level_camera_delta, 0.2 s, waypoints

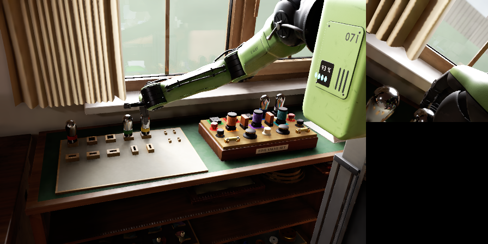R -126 477 1052, -7 93 37, -18 -37 91, 33, tips 15 22 124, 24 70 125, 6 71 125, -10 40 59. Base. Camera 569, 1 43 91, 100 -3 0

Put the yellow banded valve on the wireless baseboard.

R500484501504501500485t502514497i499492498m500493498r500501498 B500500500
